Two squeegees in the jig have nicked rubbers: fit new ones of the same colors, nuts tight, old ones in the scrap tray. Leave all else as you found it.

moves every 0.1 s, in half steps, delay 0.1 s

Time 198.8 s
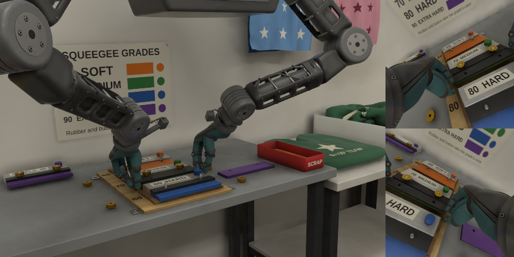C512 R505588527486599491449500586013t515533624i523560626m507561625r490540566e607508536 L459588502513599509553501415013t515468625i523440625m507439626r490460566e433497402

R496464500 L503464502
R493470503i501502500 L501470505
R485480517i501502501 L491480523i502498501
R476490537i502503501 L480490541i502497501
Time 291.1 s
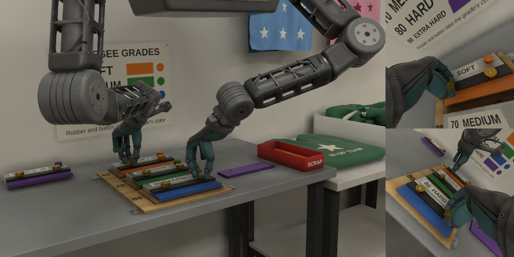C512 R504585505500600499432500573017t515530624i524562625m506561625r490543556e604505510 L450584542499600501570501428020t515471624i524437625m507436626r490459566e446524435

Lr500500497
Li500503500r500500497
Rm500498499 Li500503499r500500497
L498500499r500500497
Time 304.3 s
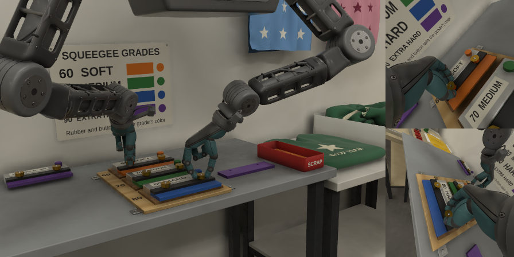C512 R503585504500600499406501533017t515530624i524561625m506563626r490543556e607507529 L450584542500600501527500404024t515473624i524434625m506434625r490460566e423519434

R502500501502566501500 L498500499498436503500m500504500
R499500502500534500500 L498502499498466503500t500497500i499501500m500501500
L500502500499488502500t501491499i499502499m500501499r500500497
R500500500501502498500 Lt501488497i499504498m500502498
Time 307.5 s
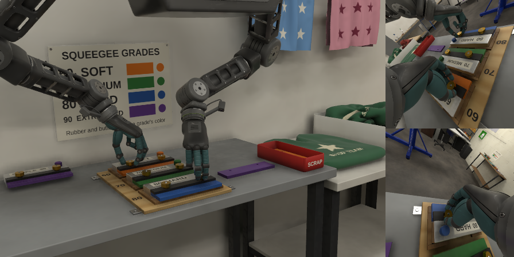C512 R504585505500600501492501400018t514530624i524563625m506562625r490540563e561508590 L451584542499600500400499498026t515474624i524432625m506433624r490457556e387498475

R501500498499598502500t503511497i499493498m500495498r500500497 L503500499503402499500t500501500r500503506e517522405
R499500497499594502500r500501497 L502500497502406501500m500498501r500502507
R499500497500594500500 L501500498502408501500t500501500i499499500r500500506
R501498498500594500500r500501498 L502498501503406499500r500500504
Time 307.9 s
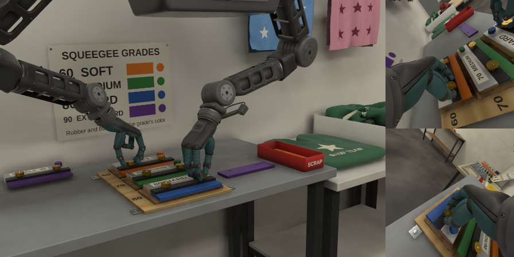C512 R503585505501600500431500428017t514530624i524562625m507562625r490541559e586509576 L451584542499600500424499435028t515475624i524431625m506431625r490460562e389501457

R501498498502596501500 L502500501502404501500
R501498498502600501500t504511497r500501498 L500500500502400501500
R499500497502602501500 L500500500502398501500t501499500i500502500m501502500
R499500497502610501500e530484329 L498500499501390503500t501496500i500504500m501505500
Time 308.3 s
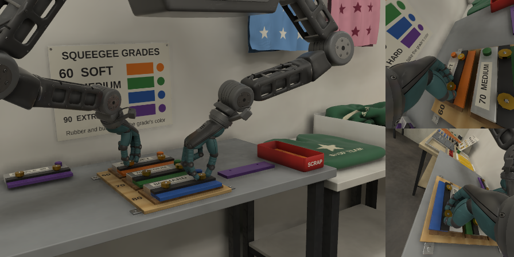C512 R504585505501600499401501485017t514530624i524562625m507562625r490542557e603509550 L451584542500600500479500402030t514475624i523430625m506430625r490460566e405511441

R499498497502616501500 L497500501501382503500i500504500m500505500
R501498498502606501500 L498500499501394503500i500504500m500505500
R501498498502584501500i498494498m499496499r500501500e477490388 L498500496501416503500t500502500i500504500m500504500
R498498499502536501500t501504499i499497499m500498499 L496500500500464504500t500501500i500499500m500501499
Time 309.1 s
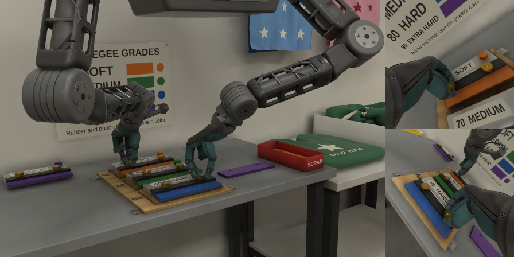C512 R504585504500600500416500554020t515529624i524564626m506563625r490542556e606506519 L450584541499600500550501413019t516471624i524436624m507437625r490460565e436522433

R499500502500390500500t500497500i500504500m500506500r500499505 L499498502500612500500t499491498i500504499m499506498r500500497
R499498502500398500500m500503500r500499507 L502498501498606499500
R499500502500402500500r500499506e437510656 L500500500499600497500r500500497
R499500502498404499500r500499504 L500500500499596497500r500499497
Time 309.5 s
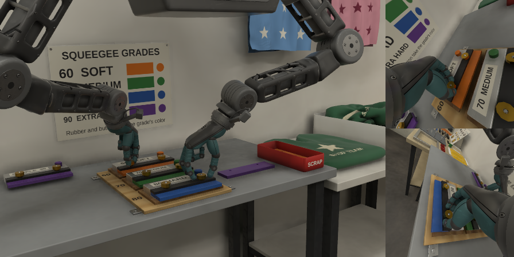C512 R504585504500600501402500482030t515524624i524570626m506570625r490541561e604509549 L451584542498600501477500403017t516470624i524438624m506438625r490460561e406512440

R501502503498406499500r500500502 L497498501499594497500
R502500501498406499500r500500501 L497498501498594499500
R500500500498406499500r500500501 L499500502498594499500t498491497r500499498e461466591
R497500501499402497500 L499500502498598499500
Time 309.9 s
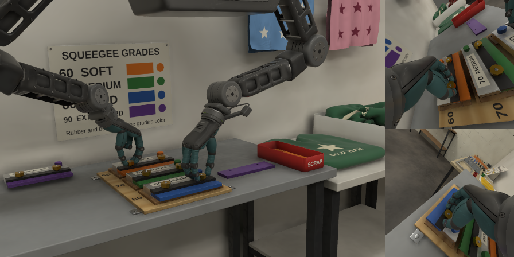C512 R504585504499600501433500426031t515524624i524570626m506570625r490540565e587509576 L451584542498600501423499437017t516470624i524438624m506438625r490459558e388500458

R498500499499396497500t500501501i499497500m500499501 L502500501498604499500
R498500499499388497500t500504501i499494500m500496501e347490548 L502498501498614499500r500499499
R498500499499382497500t500504500i500494500m500495500 L502498501498620499500
R498500499499394497500t500506500i500494500m500494500 L502498501498606499500
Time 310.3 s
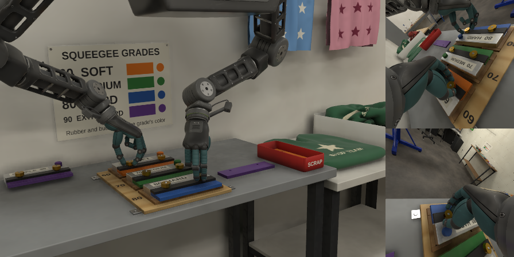C512 R504585505499600501497501400027t515526625i523567626m506568626r490540566e560507591 L451584542499600501400499502017t516470624i524438624m506438625r490458556e387498475

R497498501501416498500t500502499i500499499m500499499 L502498501498584499500
R500500500501450498500t500505499i499497499m500498499r500500499 L502498501498552499500
R500500500500478500500t500509497i499496498m500496498r500500497
Rt500508498
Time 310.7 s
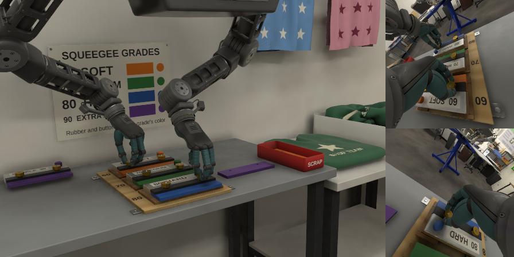C512 R504585505500600500552500415019t516530624i524563625m506565625r490540566e538506590 L451584542500600501418499557017t515470624i524438624m506438625r490457556e392498490

Rt500507498i500496499m500497499r500500497
Rr500500497
hold
Rr500500497
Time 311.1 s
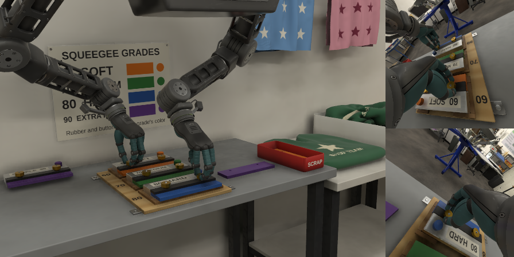C512 R504585505500600500554500416018t516530624i524562625m506564625r490540561e538506590 L451584542500600501419499559017t515470624i524438624m506438625r490457556e392498490

L503498499
Rt499507498r500501497
L503498499500502500500
L502498501
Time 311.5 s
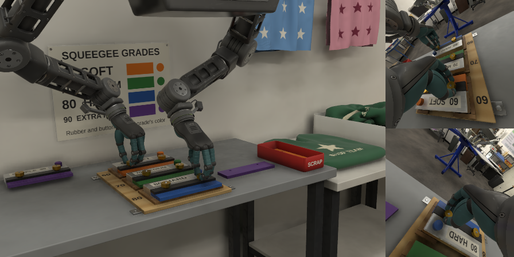C512 R504585505500600500554500416018t516530624i524562625m506564625r490541558e538506590 L451584542500600501419499559017t515470624i524438624m506438625r490457556e392498490

Rr500501499
hold
R500500500500506500500 L502498501500492500500t498494499i499502500m500503499
R500500500500528500500 L502498501500472500500t500499500i500501500m500501500
R501500498500556500500 L500500500500444500500t500501500i500499500m500499500
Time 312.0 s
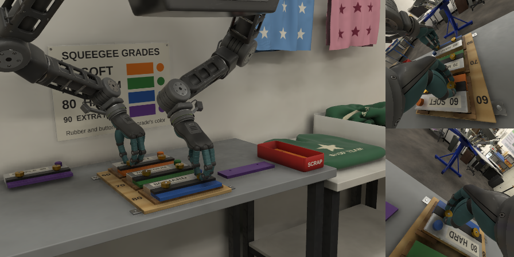C512 R504585505500600500553500415018t516530624i524562625m506564625r490542557e538506590 L451584542500600501419499558018t515471624i524438625m506438625r490457556e392498490

R501500498500588500500 L500500500502412501500t500503500i500496500m500496500e473498425
R501500498500608500500 L498500499502392501500
R500500500500612500500t501508498r500501499 L498500499500386500500
R500500500499608502500t502509498m500495498 L499500497501390498500t500501500i500498500m500497500r500501504
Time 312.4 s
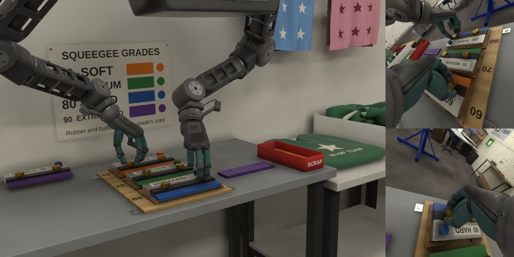C512 R504585505500600501502501400017t514531624i524562625m507564625r490542557e557507591 L451584542499600501400499508024t515474624i524434625m506434625r490457556e388498477

R500500500499602502500t502510498i499496499 L500500500501400498500t500501500i500498500m500497500r500503506
R500500500499594502500 L501500498503408499500i500498500r500502507
R500500500500590500500 L501500498502412501500t500501500r500501506
R500500500502588501500 L501500498500410500500
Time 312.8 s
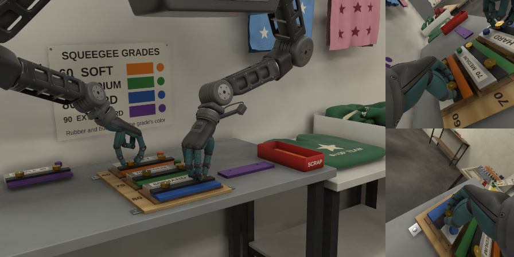C512 R504585504500600500443500418017t514531624i524562625m507564625r490543556e583509579 L451584542499600500415500448028t515474624i524432625m506431625r490460560e387499460

R500500500502590501500 L501502498500408500500m501500500r500500502
R500500500502594501500 L500502500502406501500r500500501
R500500500502598501500 L498502499501402503500
R500500500503602499500e542490341 L498502499501396503500t500496500i500503500m500505500
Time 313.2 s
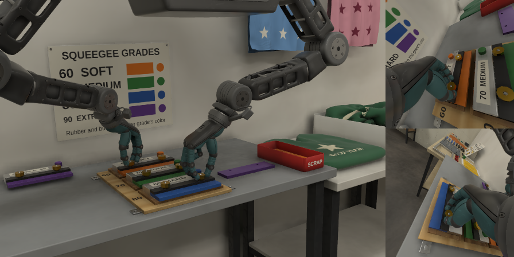C512 R504585504500600499406500466017t515531624i524562625m507564625r490543556e602509555 L451584542500600500461500408029t515475624i524431625m506431625r490460565e400509444

R500500500501612498500 L498502499501388503500
R500500500500616500500e497486335 L498502499501384503500i500503501m500505500
R500500500502600501500 L499500497499400502500t500501500i500503500m500504500
R499500502503574499500 L500500500499424502500t500502500i500504500e606524510
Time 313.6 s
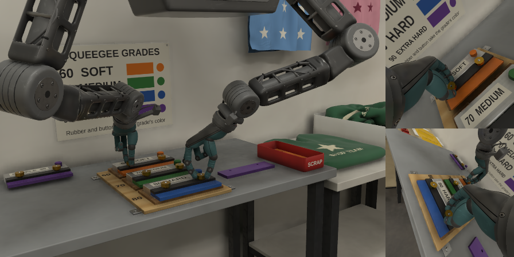C512 R504585504500600499411501546017t515532624i524562625m507565625r490543556e607506523 L450584542500600501541501409022t515472624i524434625m507436625r490460566e429520434

R499500502503542499500 L500502500499458502500t500498500i500501500m500502499
Lt501492498i499502499m500502498r500500498
L501502498t501488498i499503499m499504498r500500497
L502500501499500502500t501492498r500500497
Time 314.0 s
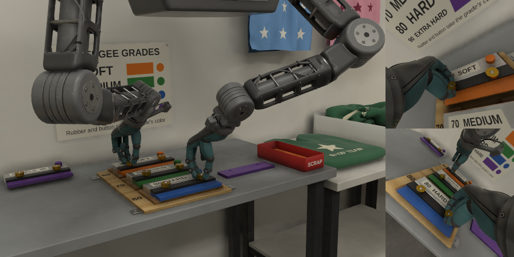C512 R504585504499600500432500574017t515532624i524562625m507565625r490543556e604505510 L450584541500600501570501429019t515471624i524437625m507438625r490460565e443523435

Li500504499r500500497
Lt500493499i499505499m500504499r500500497
R499500502501488498500t501505499i500497499m499497499 L500500500500512500500t501487497i499507498m500506498r500500497
R499500502501466498500t499500500i500500501m500499500 L502500501500534500500t501485496i499508498m500507498r500499497
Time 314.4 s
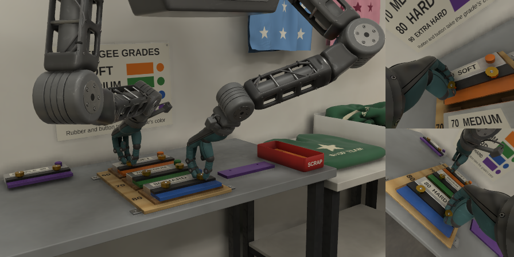C512 R504585504500600500432500574017t515531624i524562625m507565625r490543556e604505510 L450584541499600500570501429017t515470624i524437625m506439624r490460561e443524435

R499500502500434500500t500498500i500502500m500502500 L501500503500566500500t501484495i499509497m500508497r500499497
R499500502498402499500t499496500i500504500m501505500e520514633 L501500503498598499500t501483495i499510497e360464500
R499500502500388500500t499494500i500506499m500506500r500499502 L501500503499612497500m500508497r500499498
R498500503500388500500m500503500r500498506 L502500501499610497500
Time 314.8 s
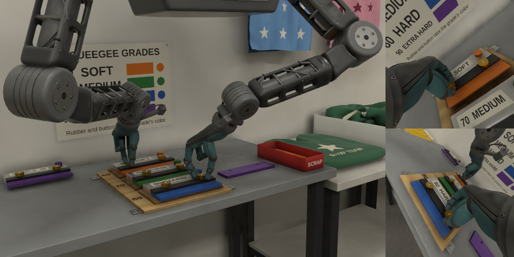C512 R504585504500600500409500541022t515529624i524565626m507567625r490543556e607507524 L450584542498600500536501407016t514469624i524438625m506440625r490459557e427520434

R501500498498394499500r500498508 L504500500499604497500t502482494r500499499
R502500501498398499500e441510660 L504502500499600497500r500499499
R502498501497402501500r500499504 L503500499499596497500t503482494
R503500502498404499500 L503500499499594497500
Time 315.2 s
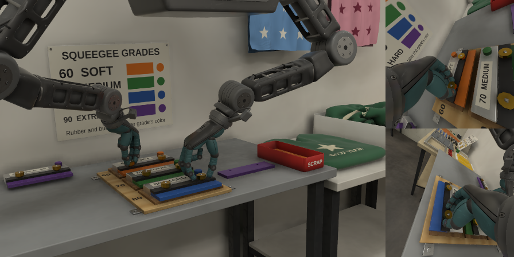C512 R503585504500600501405500470031t515524624i524569625m507570625r490541563e601510555 L451584542498600501463500407016t514470624i524438625m506440625r490458556e400508444

R503500499498406499500r500500502 L501500498498592499500
R501500498498406499500 L501500498498592499500
R501500498498402499500 L501500498498594499500
R500500500499398497500 L501500498497600498500
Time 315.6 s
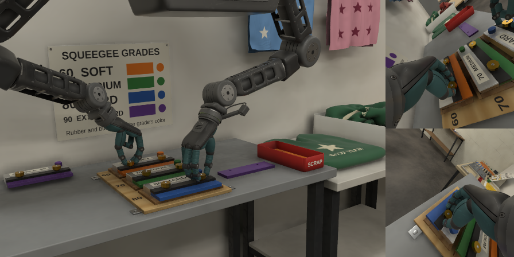C512 R504585505499600501442500419031t515524624i524570625m507570625r490540566e582509579 L451584542498600501415499447015t515469624i524438625m506440625r490457555e386497463

R500500500499392497500 L502500497497606498500
R501500498499384497500 L504500498498614499500
R499500497498388499500t500505500i500496500m499495500 L504500498498610499500t498485495m500505498
R498500499498408499500t499504500 L502500497498592499500t496483495m500506498
